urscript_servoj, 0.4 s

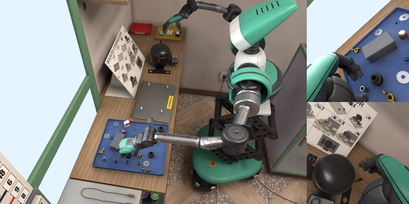R joints 111 74 -79 114 78 -80 40, 523 -296 1042, 0 0 -100, 100 0 0, 96, tips 15 -12 123, 21 106 124, 4 106 125, -13 107 122, -28 104 102. L joints 93 85 -87 81 93 -48 -5, 548 548 875, 1 0 -100, -100 -1 -1, 33, tips 15 -23 124, 24 -71 125, 6 -71 125, -10 -40 66, -21 -39 59. Torso joints 192. Base. Camera 288 1082 1848, 18 -66 -73, -97 -26 0
servoj([1.9426, 1.3001, -1.3740, 1.9855, 1.3596, -1.3931, 0.6929]) # right
rq_move(0) # right
set_thumb([0.015, -0.012, 0.123]) # right
set_index([0.021, 0.106, 0.124]) # right
set_middle([0.004, 0.106, 0.125]) # right
set_ring([-0.013, 0.107, 0.122]) # right
set_little([-0.028, 0.104, 0.102]) # right
servoj([1.6177, 1.4851, -1.5137, 1.4148, 1.6224, -0.8324, -0.0834]) # left
rq_move(167) # left
set_thumb([0.015, -0.023, 0.124]) # left
set_index([0.024, -0.071, 0.125]) # left
set_middle([0.006, -0.071, 0.125]) # left
set_ring([-0.010, -0.040, 0.066]) # left
set_little([-0.021, -0.039, 0.059]) # left
set_torso([0.192])
set_base([0.000, 0.000, 0.0000])

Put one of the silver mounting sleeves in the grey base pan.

servoj([1.5746, 1.4559, -1.5229, 1.3087, 1.6949, -0.7802, -0.1951]) # left
rq_move(160) # left
set_thumb([0.015, -0.021, 0.124]) # left
set_index([0.024, -0.073, 0.125]) # left
set_middle([0.007, -0.071, 0.125]) # left
set_little([-0.020, -0.039, 0.060]) # left
